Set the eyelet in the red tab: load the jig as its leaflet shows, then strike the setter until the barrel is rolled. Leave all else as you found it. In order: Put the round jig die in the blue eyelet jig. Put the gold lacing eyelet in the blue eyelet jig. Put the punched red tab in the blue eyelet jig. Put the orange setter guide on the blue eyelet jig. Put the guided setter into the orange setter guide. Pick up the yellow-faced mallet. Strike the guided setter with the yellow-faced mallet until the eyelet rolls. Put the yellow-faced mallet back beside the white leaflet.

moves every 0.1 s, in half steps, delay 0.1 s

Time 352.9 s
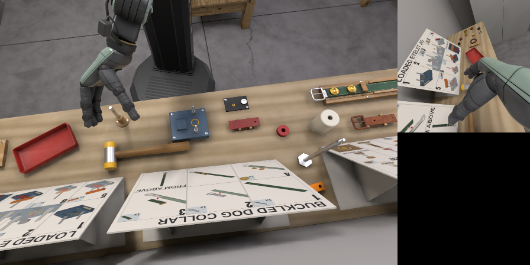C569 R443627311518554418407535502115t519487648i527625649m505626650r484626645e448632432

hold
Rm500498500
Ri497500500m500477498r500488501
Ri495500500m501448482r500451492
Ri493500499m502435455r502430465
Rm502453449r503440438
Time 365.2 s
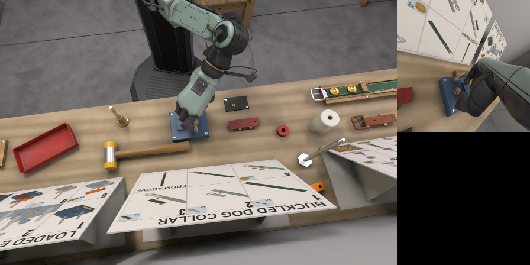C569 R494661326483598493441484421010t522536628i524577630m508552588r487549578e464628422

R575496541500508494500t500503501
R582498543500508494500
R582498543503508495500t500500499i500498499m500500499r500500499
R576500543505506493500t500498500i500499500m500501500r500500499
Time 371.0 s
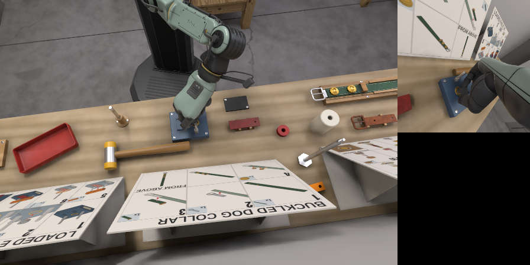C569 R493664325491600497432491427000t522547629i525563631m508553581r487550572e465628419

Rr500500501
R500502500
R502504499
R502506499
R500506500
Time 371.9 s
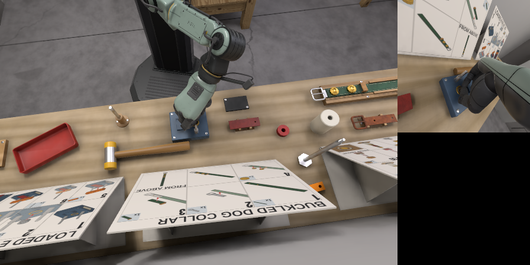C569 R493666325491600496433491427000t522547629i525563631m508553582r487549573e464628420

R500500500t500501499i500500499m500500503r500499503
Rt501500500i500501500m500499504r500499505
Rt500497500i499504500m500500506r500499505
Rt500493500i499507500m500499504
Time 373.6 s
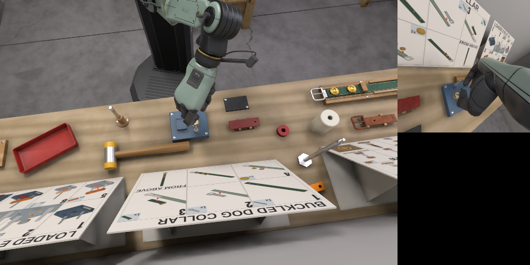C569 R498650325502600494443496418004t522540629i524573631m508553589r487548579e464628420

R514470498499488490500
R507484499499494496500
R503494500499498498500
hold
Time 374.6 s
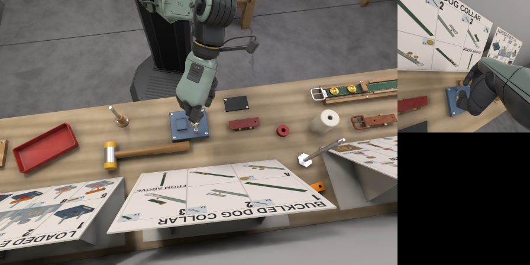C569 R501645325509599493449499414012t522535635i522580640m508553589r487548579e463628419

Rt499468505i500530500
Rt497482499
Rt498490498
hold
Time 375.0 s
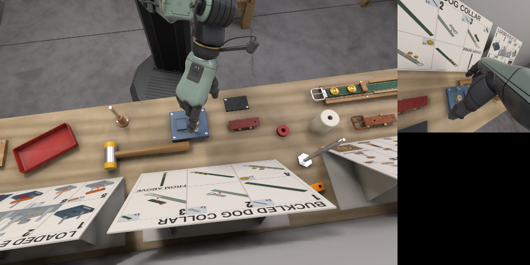C569 R501645325509599493449499414077t521492649i519624648m507553589r487548579e463628419

hold
hold
hold
R504504499499496496500t500503501i500492502
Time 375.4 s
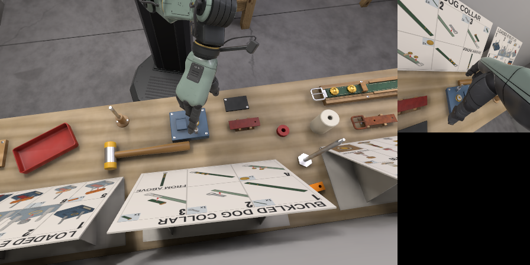C569 R501645325509599493449499414083t520487647i520625648m507553589r487548579e463628419

R510506499499490493500t500507501i500488501
R513508500499486490500t500510501i500486501
R517510498497484487500t500511500i500489500
R521512497495480485500t500510500i500490500
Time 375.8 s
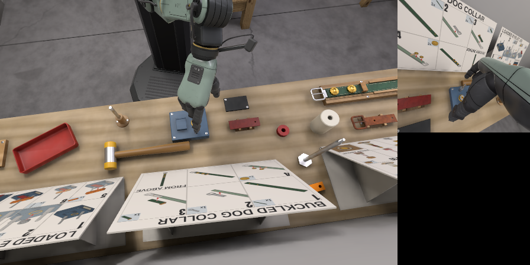C569 R503646324514599494455501411070t520494649i520613650m507553589r487548579e462629421

R523514499497478484500t500510500i500490500
R524514498497478484500t500511500i500489500
R524514498496478483500t500511500i500489500
R524516498497478481500t500511500i500489500
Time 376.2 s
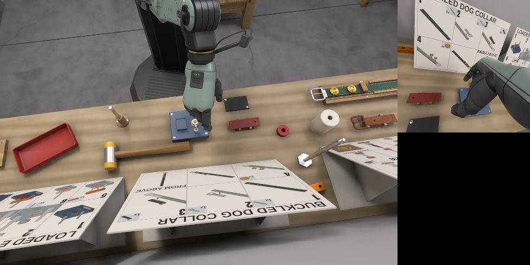C569 R509649324526596495470503405051t520506649i520600650m507553589r487548579e458630424

R523514496497478481500t500511500i500495500
R524514498496478483500t500510500i500495500
R523516499497478484500t500502500i500496500m500500499
R524516498497478484500i500499500m500500501
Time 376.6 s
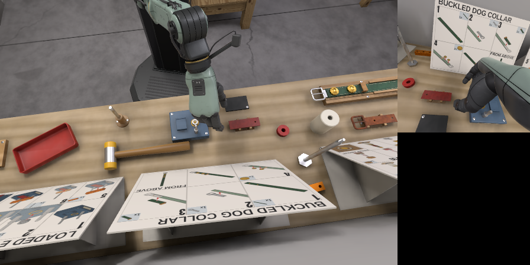C569 R515652324539592498488503401033t520520649i520591650m507553589r487548579e455631426

R523514496496480483500t499500500i499499500m500500501
R524514498496480483500t500501500i500499500
R523516496497480484500t500505499i500494499m500500498r500500499
R519524497498484489500t500503500i500499500m501500500r500500501
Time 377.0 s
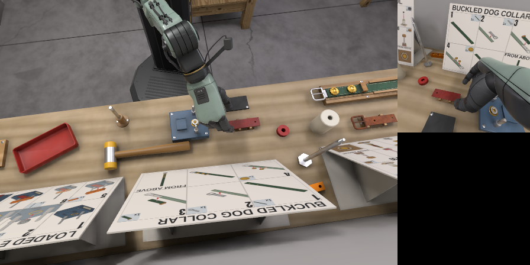C569 R521655323550587504505502400031t519520649i520589650m508552590r487548579e453631427

R511532498499490490500t500503500i500498500r500500501
R507532499499494493500t500501500i500502500m500500501r500500501
R503526500
R498514501
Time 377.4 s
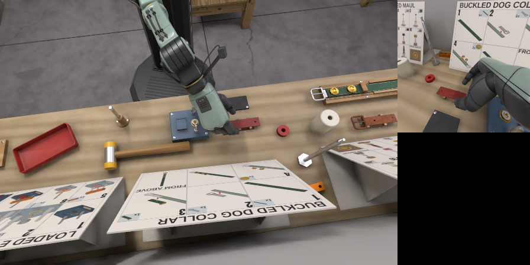C569 R524661323555583508514500401027t520524649i520587650m508552589r487548580e453631426

Ri499501500
R500500500
hold
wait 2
R500514500
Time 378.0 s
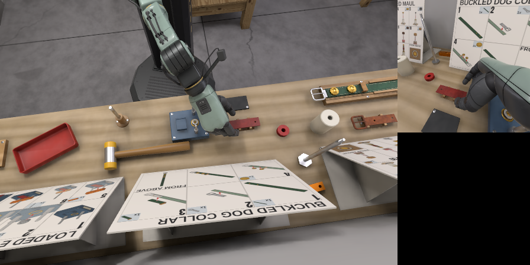C569 R524663323556583508514500401027t520524648i519589650m508552589r487548580e452631427

R498526501
R498530501
R497526500
R497514500
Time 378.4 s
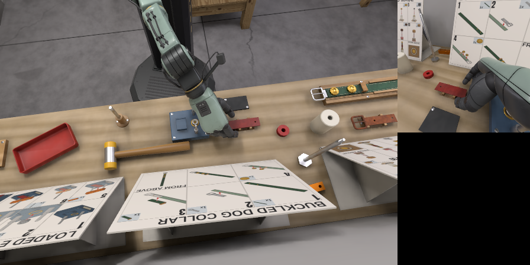C569 R524668323556583508514500401027t520524648i519589650m508552589r487548580e452631427

R498506501
hold
Rt500501500i500499500
Rt499504500i500496500
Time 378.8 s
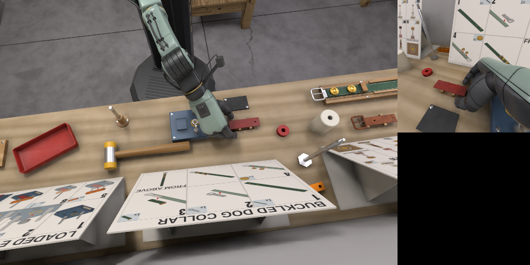C569 R524670323556583508514500401027t520524648i519589650m508552589r487548580e452631428

hold
Rt500504500i500496500
Rt500503500i500496500
Rt500503500i500496500
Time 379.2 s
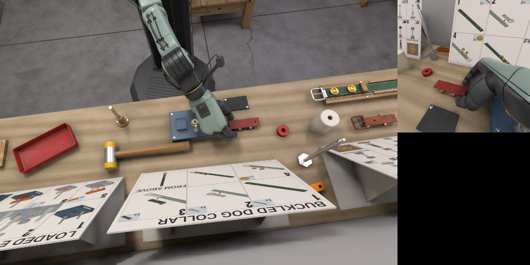C569 R524670323556583508514500401021t519528648i520585650m508552589r487548580e452631428

Rt500503500i500496500
Rt500503500i500496500
Rt500503500i500496500
Rt500503500i500496500
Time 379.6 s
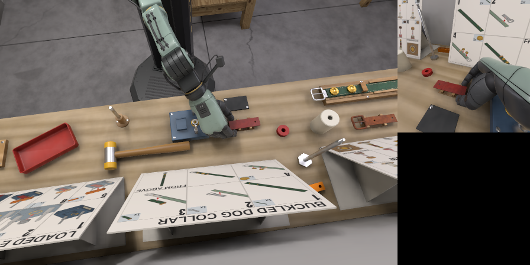C569 R524670323556583508514500401016t519531648i520580650m508552589r487548580e452631428

Rt500503500i501496500
Rt500501500i500498500
Rt501506498i501494498m500500498r500500497
Rt501511497i501489497m500500496r500500496
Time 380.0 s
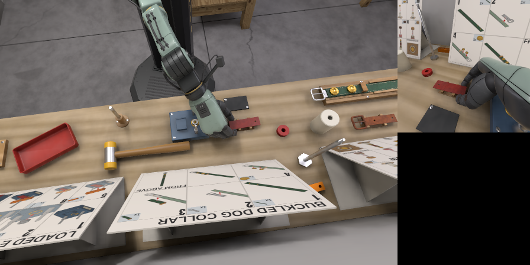C569 R524670323556583508514500401014t520532649i521579650m508552589r487548580e452631428

Rt501512497i502489497
Ri502489497m500500496r500500496
Rm500500496
Ri501489497m500500496r500500497
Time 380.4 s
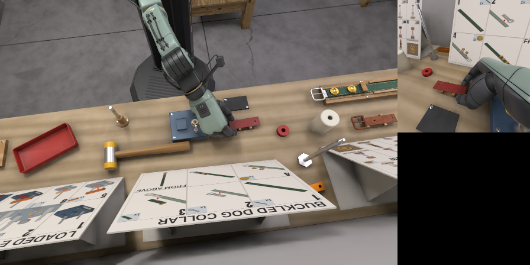C569 R524670323556583508514500401012t520534648i521578650m508552584r487548575e452631428

Rm500500496r500501497
R500496500
R500482500m500500496r500501497
R500464500
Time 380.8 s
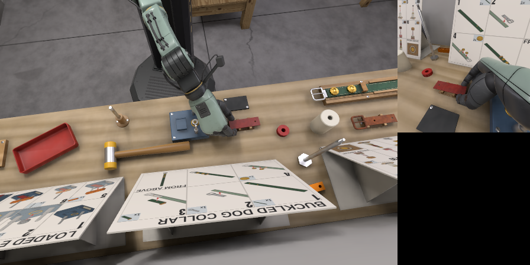C569 R524669323556583508514500401012t520533648i521577650m508552580r487549571e452631428

R494442500m500501497r500501497
R484422500500500503500
R463418500
R441428498500502506500m500501499r500502499
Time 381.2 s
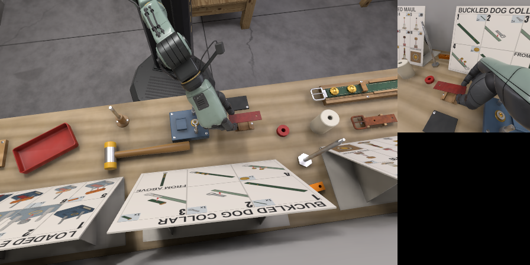C569 R521655323555583507514499401013t520533648i521577650m508553576r487550568e452631427

R419454498499502508500
R402482497499500508500
R395498498499500508500
R394502499499502508500
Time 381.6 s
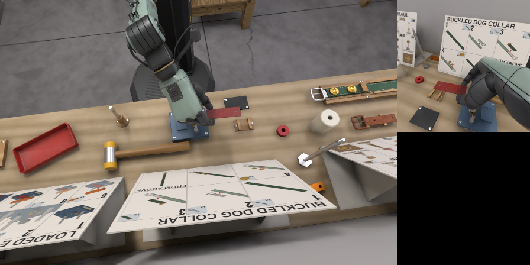C569 R502646322550586505512499401013t520533648i521577650m508554576r487552567e449631427

R394504499499502508500
R401512498499502508500
R425536498501502507500
R452558499
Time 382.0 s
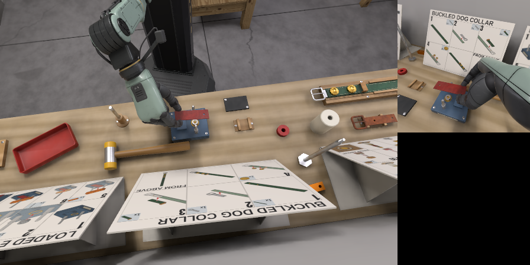C569 R480649322546589503510498401013t520533648i521577650m508554576r487552567e446632429

R476554500501500504500
R492538499
R498520501
hold
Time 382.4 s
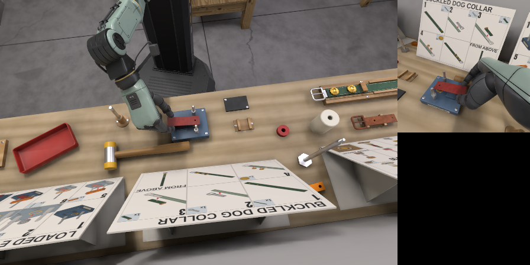C569 R475659322544590504510500401013t520533648i521577650m508554576r487552567e445632432

hold
R500500500
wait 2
R500504500499500496500
R499506498499500493500
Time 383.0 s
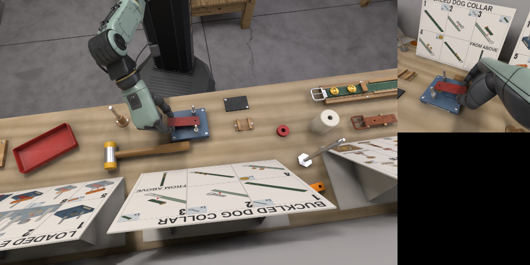C569 R475659322544590504510499401013t520533648i521577650m508554576r487552567e445632432

R497506500
R500504500
R500504500
hold
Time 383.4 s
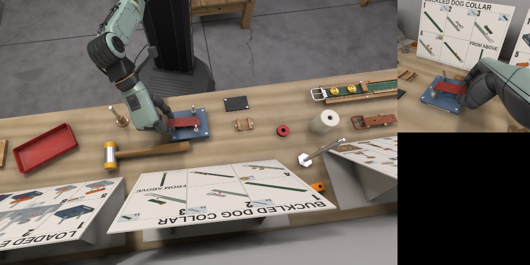C569 R475660322546588504510499401013t520533648i521577650m508554576r487552567e445632433

R498502501
R497502500
R497502500500500497500
R497504500502500496500
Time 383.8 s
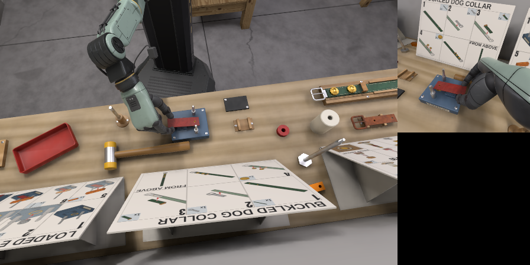C569 R475661322547588504510499401013t520533648i521577650m508554576r487552567e445632433

R497508500502500493500
R497510500501500492500
R497510500499500490500
R500508500501500492500
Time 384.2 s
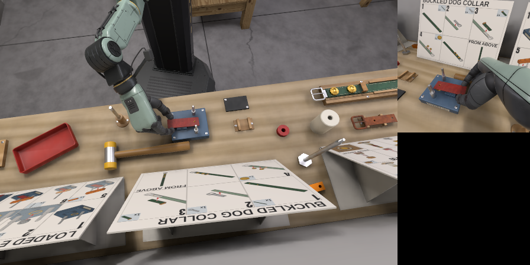C569 R475663322552586504510499401013t520533648i521577650m508554576r487552567e444632433

R500506500
hold
hold
hold
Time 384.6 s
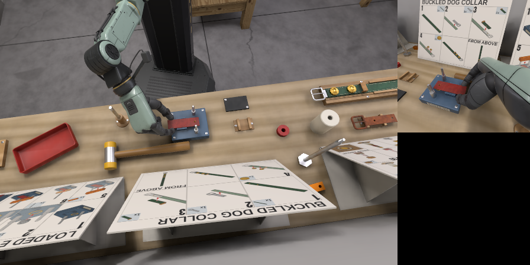C569 R475664322554584505510499401013t520533648i521577650m508554576r487552567e444632433

hold
Rt501509498i501492498
Rt500503499i500497499
Rt500499500i500501500
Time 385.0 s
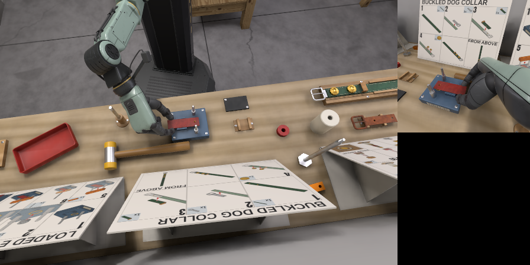C569 R475664322554584505510499401013t520533648i521578650m508554576r487552567e444632433

hold
Rt500499500i500501500
Rt500499500
Rt500497500i499503500
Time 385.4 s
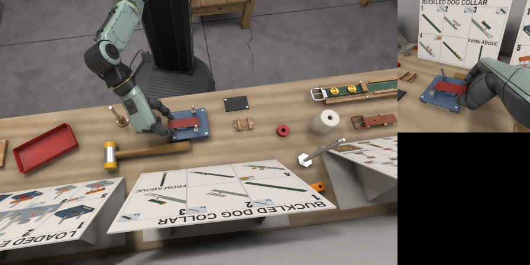C569 R475664322554584505510499401016t519532648i520580650m508554576r487552567e444632433

Rt500494500i499506500m500499504r500498503
Rt500494500m500498508r500497507
Ri500504500m500498509r500497508
Ri500502500m500499508r500498508
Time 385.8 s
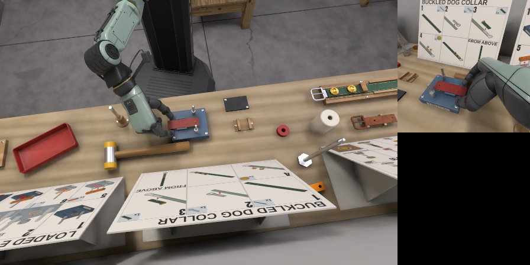C569 R475664322554584505510499401023t519526648i520585650m508552581r487550572e444632433

Rm500500503
Rm500500503r500500503
Rm500500503r500500502
hold
R500496500m500501502
